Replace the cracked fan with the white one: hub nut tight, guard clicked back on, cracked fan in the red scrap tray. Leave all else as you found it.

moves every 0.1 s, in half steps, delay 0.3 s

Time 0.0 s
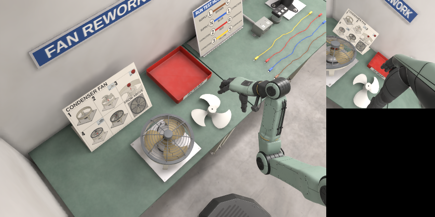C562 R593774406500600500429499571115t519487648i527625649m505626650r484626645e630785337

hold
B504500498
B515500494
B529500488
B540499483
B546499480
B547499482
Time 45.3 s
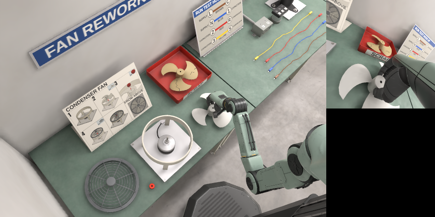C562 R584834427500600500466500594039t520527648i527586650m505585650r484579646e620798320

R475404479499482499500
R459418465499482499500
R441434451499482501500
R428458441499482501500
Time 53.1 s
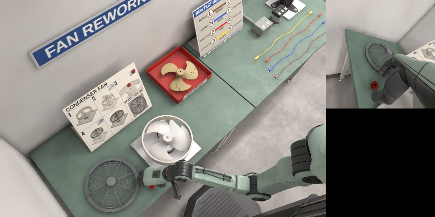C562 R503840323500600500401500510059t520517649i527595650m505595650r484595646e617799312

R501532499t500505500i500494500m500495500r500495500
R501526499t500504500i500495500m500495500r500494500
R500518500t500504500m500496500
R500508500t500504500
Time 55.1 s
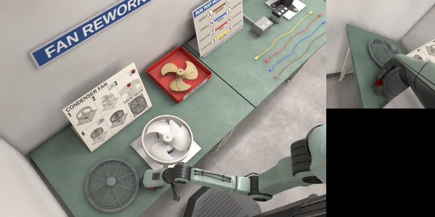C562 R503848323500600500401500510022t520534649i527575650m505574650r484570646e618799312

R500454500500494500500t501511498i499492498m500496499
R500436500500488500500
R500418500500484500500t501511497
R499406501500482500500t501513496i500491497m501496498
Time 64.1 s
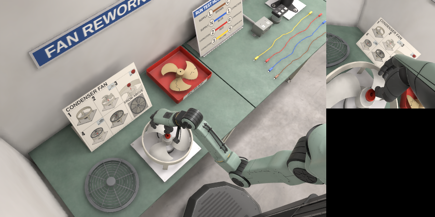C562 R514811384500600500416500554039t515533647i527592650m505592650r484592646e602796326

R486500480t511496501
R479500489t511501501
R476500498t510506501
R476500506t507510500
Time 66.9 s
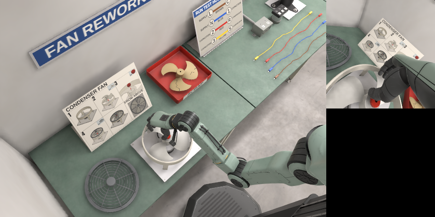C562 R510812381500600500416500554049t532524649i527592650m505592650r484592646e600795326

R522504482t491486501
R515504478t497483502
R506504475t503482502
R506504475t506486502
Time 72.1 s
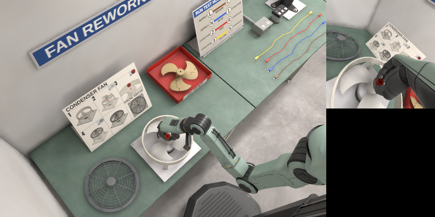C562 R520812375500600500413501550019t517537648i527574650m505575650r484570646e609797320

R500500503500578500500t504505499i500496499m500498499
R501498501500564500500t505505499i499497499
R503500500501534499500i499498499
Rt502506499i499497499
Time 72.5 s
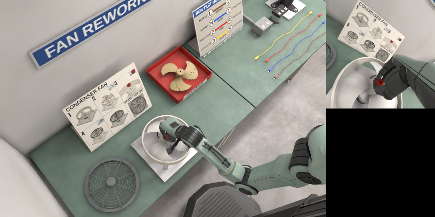C562 R520812375500600500453500588020t517536648i528575650m505575650r484570646e606797319

hold
Rt502508498i500494499m500497499
Rt501504499i500497499m500498499
Rt500500499i500499500m500499500
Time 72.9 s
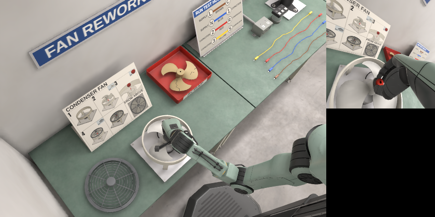C562 R520812375499600501481499598020t520536648i527575650m505575650r484570646e601796319

Rt500499500i500501500m500501500r500501500
Rt500499500
Rt500499500i500501500m500502500r500502500
Rt500499500i500501500m500502500r500502500
Rt500496500i499505499m500505500r500505500
Rt500494500i499508499m500507500r500510500
Rr500512500
Ri500503500
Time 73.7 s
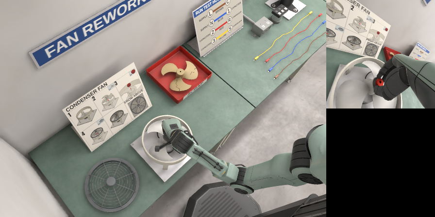C562 R520812375500600501481499598025t520534648i528578650m505578650r484572646e601796319

hold
hold
R500500500500484500500
R500500500499454499500
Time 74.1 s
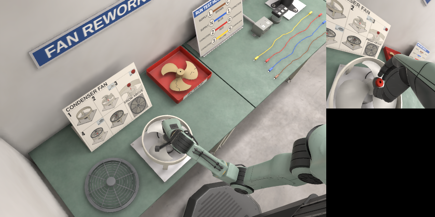C562 R520812375500600500481499598037t520529648i527585649m505584650r484585646e601796319

R501498499500432500500
R503498500499426501500
R503500500499426501500
R500500500500428503500
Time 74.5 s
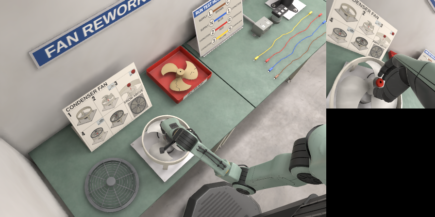C562 R520812375501600500459500591037t520528648i527584649m505584650r484585646e604797319

R500500500500430503500
R501498501500428500500
R501498501500426500500
R501500501499424501500
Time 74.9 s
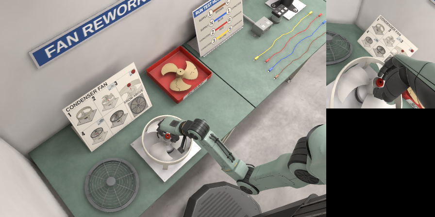C562 R521812375500600500417500555037t520528648i527584649m505584650r484585646e610798319

R501500501497422500500
R501498501499420499500
R500498503499444501500
hold
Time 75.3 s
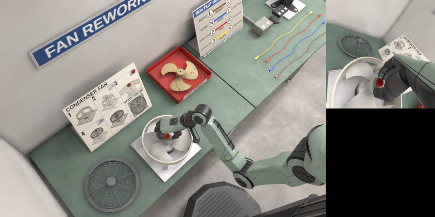C562 R521812375500600501400500508037t520528648i527584649m505584650r484585646e606796326

R501500499499496499500
hold
Ri500501500m500499500r500498500
Rt500504500i500497500m500495500r500495500
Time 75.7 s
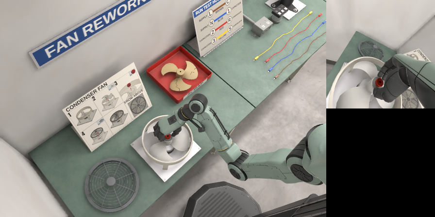C562 R521812375499600500405499469037t520528648i527584649m505584650r484585646e601794334

R499500501t500505500i500494500r500494500
Ri500490500m500495500r500494500
Rt500503500i500497500m500495500r500495500
Rt500503500i500497500
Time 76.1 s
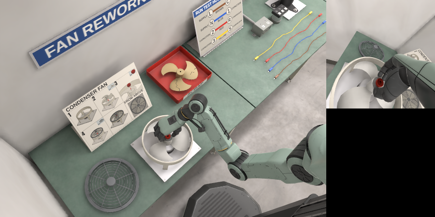C562 R521812375500600500405500468033t520530648i527583649m505581650r484582646e601794334

Ri500501500
Rt500503500
Rt500507498i500497499m501497499r500497500
Rt501518495i500489497m501494498r500496500
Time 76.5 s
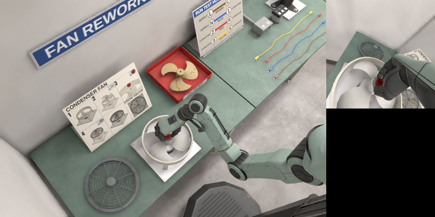C562 R521812375500600500405500468023t520534648i527577650m505576650r484576646e601794334

R500500500500502500500t503528490i500484495m501491496
R499500499500530500500t502525491
R499500499500564500500m500491497r500498500
R497498497501578501500t503523492i499487496
R497498500503578500500t506521493i499489497m500491497
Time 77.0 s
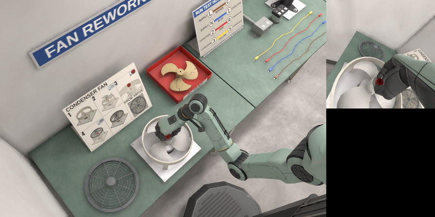C562 R521812375500600500405500469019t520538648i527576649m505575650r484572646e601794334

R497500503501574499500t509519494i499492497
R497500503500572500500t511516496i498494498m501492497
R497500503501572501500t511513497i498495499m501494498
R500500503503572500500t506511497i498497499
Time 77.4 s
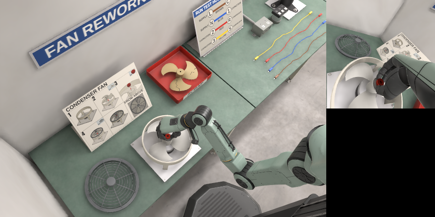C562 R521812375500600500401500514018t514538647i528574649m505576650r484571646e607797324

R500500503501574499500i499497499
R501500504501576499500t501509498m500492497
R503500503500578500500t501510497
R500500503500578500500t501513496i500495498
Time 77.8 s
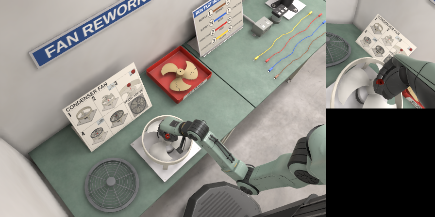C562 R520812374500600500428500569018t522538648i528574649m505577651r484570646e609798319

R501502501500556497500t501512497i500495499
R500500500500522497500m500495498
Rt504515496i499493499m500494498
R501500501500500500500
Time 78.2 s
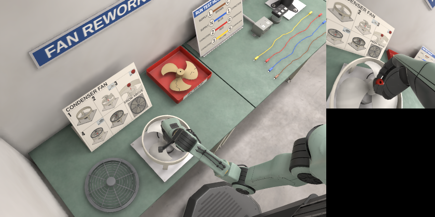C562 R520812375499600500471500596019t521537648i527575649m505575650r484570646e602796319

Rt504514496r500499500
Rt504512497i499494498
Rt502505499i500498499m500498499
Rt500499500i501500500m500501500r500501500
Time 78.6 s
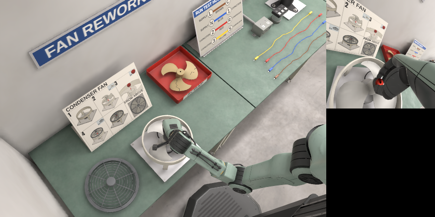C562 R520812375500600500488500599019t520537648i528575650m505574650r484570646e599796320

Ri500501500r500502500
Rm500501500
Rt501500500i499501500m500501500r500502500
Rt500499500i500502500m500502500r500503500
Rt500494500i500506500m500506500r500507500
Rt500491500i500508500m500508500r500511500
Rt500494500i500505500r500510500
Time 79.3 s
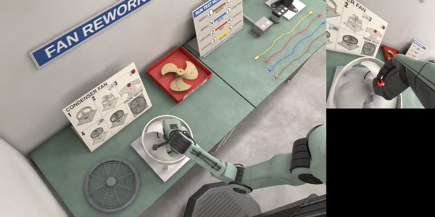C562 R520812375500600500488500599023t519535648i527577650m504576650r484572646e599796320

Rt500498500m501503500
hold
hold
R501500499500476500500
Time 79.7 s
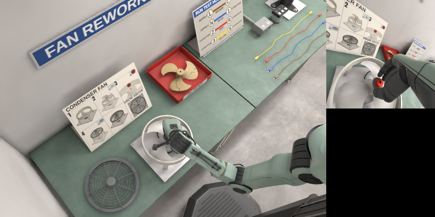C562 R520812375500600500488500599038t519527648i527584650m504583650r484582646e599796320

R501500499500444500500
R503500500500426500500
R503500500500424500500
R501500499499426501500
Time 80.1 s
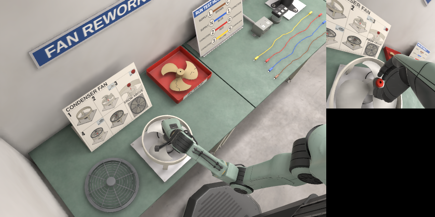C562 R520812375500600500475500597038t519528648i528584650m505584650r484584646e601796319

R500500500499428501500
R501500501500428503500
R503500500500428503500
R503500500500426500500
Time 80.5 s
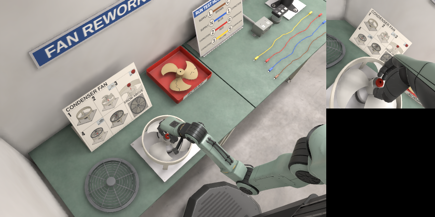C562 R520812375501600500427501568038t519528648i528584650m505584650r484585646e609798319

R501500501500424500500
R500500503497420500500
R500500503497420500500
R501498501499448501500
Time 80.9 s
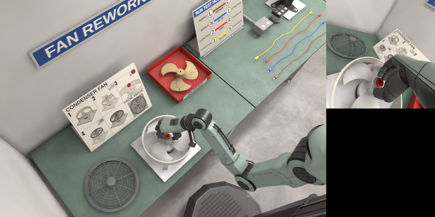C562 R521812375500600501403500525038t519528648i528584650m505584650r484585646e608797323

R501498501500482500500
hold
R501500499499500499500
hold
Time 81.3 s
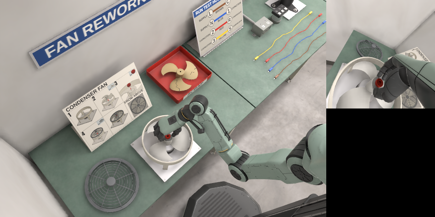C562 R521812375499600500404499473038t519528648i528584650m505584650r484585646e602794333

Rt500502500i500499500m500498500r500498500
Rt500505500i500496500m500495500r500494500
Rt500505500i500496500m500495500
Rt500504500i500496500m500494500r500494500
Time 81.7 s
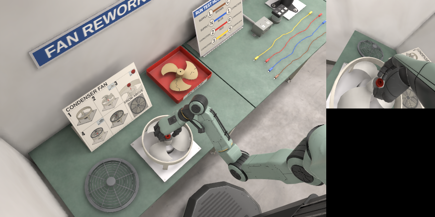C562 R521812375500600500404500471037t519528648i528584650m505584650r484584646e601794333

Rt500504500i500496500m500495500r500496500
Ri500496500
Rt500504500i500496500m500499499
Rt500503499i500499499m500498499r500497500
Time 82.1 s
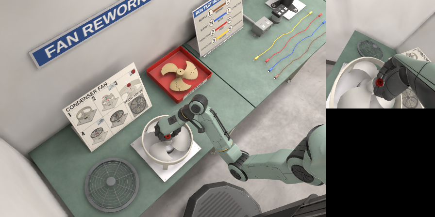C562 R521812375500600500404500472027t520533648i527579650m505578650r484578646e601794333

Rt501512497i499494498m500495498r500496500
Rt502520493i499489496m500493497
R500500500500504500500t502521493i499488496m500493497
R499500499500532500500i500487496m500492497r500498500
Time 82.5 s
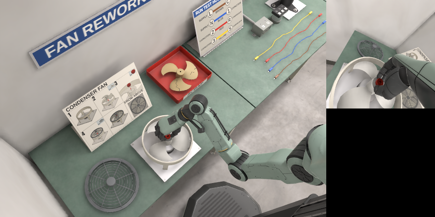C562 R521812375500600500404500472022t520536648i528577650m505576650r484574646e601794333

R499498499500566500500t501518495i500489497m500493498
R499498499501578501500t502518494
R497500500501578501500t505518494
R499500501500574500500m501492497
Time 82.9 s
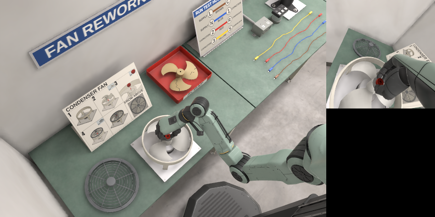C562 R521812375501600500401501489018t518538648i528575649m505575649r484571646e603795331

R499500501500572500500t510518495i498492498
R498500504503572500500t509516496i498494498m501492497
R498500504501572499500t507515496
R499500501501572499500t507514496i499494498m500493497
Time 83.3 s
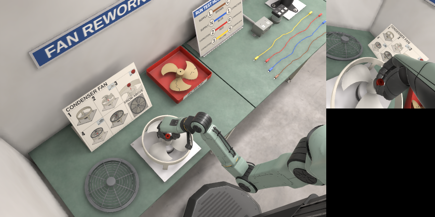C562 R521812374500600499411500545018t516538647i528574649m505576650r484570646e609797322

R500500503501574499500
R500500503500578500500t503511497i499496499m501494498
R500500503500570500500t504514496i499494498m501494498
R501500501501540499500t505515496
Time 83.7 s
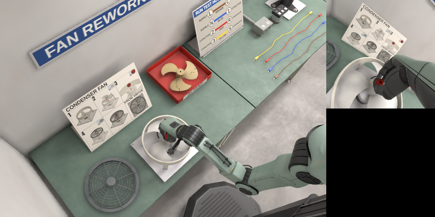C562 R520812375500600500448500585019t519537648i527575649m505575650r484570646e608797319

Rt503513497
Ri500495499
Rt503515495i500494498m500493497
Rt502510497i500495499m500495498
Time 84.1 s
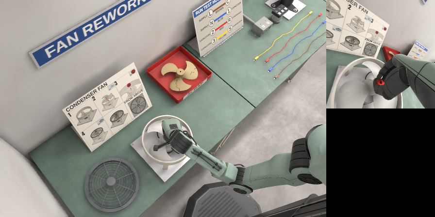C562 R520812375499600501485499599019t520537648i527574649m505576650r484570646e600796319

Rt500502500i499498500m500499500
Rt499499500i499500500m500501500
Ri499500499m500501500r500501500
Rt500499500i500501499m500502500r500502500
hold
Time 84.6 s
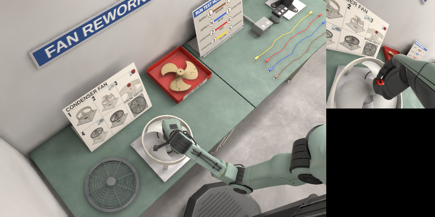C562 R520812375500600501485499599020t520537648i528575649m505576650r484570646e600796319

Rt500496500i500503500m500504500r500504500
Rt500492500i500509501m500508500r500510500
Rt499489500i500513501m500511500r500511500
Rt499489501i500513501m500511500r500512500
Rt500489500i500512500m500511500r500513500
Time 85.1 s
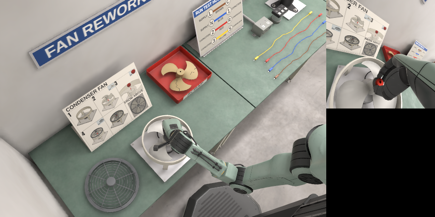C562 R520812375500600500485500599025t520534648i527578649m505578650r484573646e600796319

Rt500489500i500510500m500510500r500514500
Ri500506500r500511500
Ri500502500
hold
